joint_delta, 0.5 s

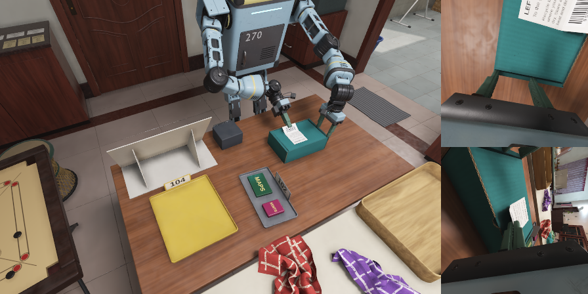R joints 68 22 -101 100 -5 -78 12, 508 -61 101, 87 0 -50, 50 -1 87, 0. L joints 79 1 -72 32 70 -78 -62, 600 81 95, 0 -11 -99, -100 1 0, 63. Torso joints 510. Base. Camera 1210 -723 916, -63 26 -73, 40 92 -2

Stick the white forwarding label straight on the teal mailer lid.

R513513523551579471458514 L498490499477499510490501 T499 B500500500
